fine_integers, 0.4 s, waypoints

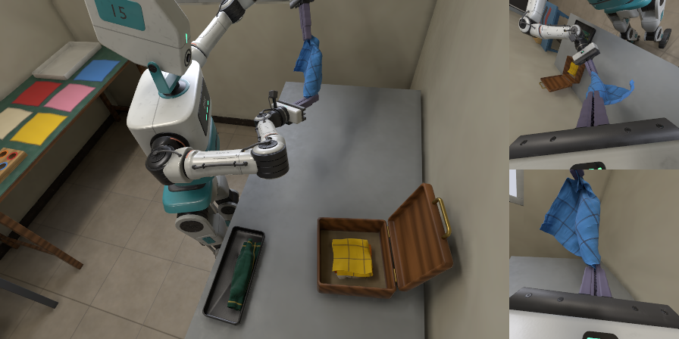R 530 130 293, 76 62 -18, 65 -74 19, 2. L 523 265 469, 0 -66 -75, -39 69 -61, 2. Base. Camera 380 -800 1052, -9 63 -77, 99 -3 -15
53025,13009,29294,-19915,-9433,-17800,240,52314,26548,46925,5644,-27598,10394,241,0,0,0

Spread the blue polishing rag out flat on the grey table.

52280,10696,30992,-20745,-10745,-17140,570,53019,26826,45577,6803,-26614,10185,0,0,-4,0
